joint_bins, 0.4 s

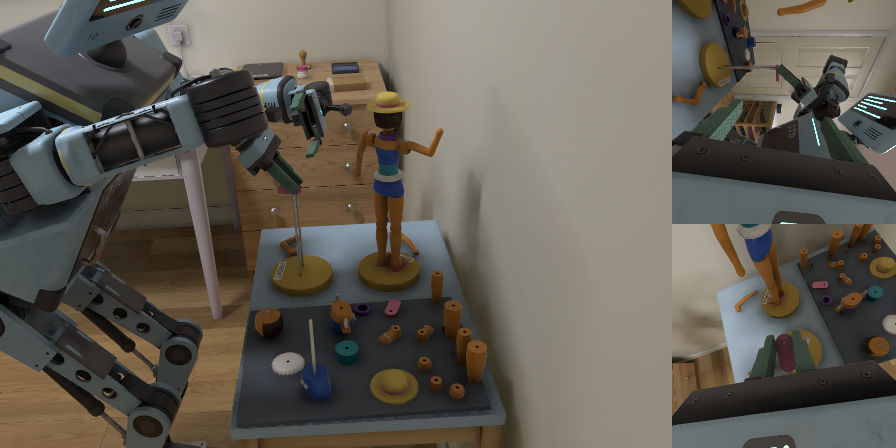R joints 138 3 -103 119 64 -93 122, 443 29 221, 64 -5 -76, -8 -100 0, 23. L joints 53 61 -22 97 149 -81 -6, 442 271 243, -12 -99 -6, -22 -4 97, 110. Torso joints 350. Base. Camera 595 -1066 741, -6 87 -49, 100 4 -5

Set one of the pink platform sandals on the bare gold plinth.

111 121 105 125 105 136 142 41 128 128 128 128 128 128 128 255 128 128 128 128
